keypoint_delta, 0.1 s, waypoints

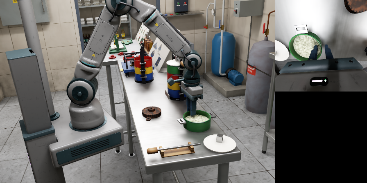R 191 521 1010, 0 100 0, -25 0 97, 24. Base. Camera 568, -3 38 92, 100 7 0

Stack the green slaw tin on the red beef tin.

R499501499501500500500500500 B501500500
